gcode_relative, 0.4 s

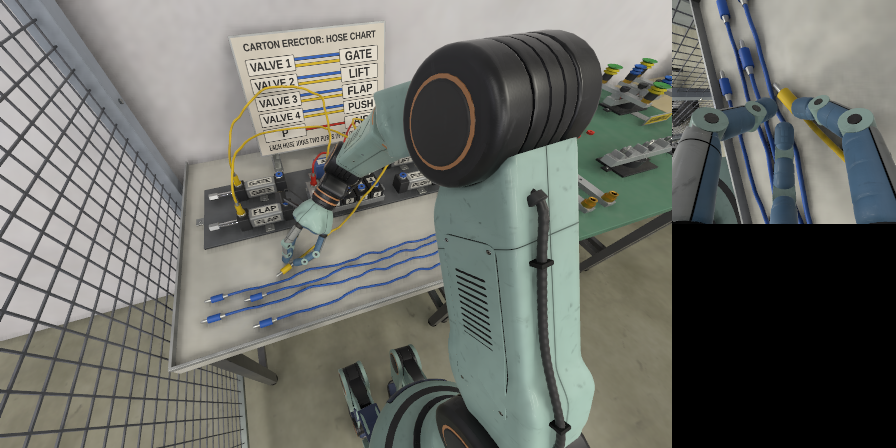R 360 205 39, -36 64 -68, 33 -60 -73, 16, tips 0 -16 147, 14 8 146, -13 8 146. Base. Head -17 53. Camera 52 188 553, 58 -18 -80, -29 -96 0

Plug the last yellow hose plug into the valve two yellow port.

G91 G1 X4.6 Y-11.2 Z19.0 A0.0 B0.0 C-1.9 S15.5
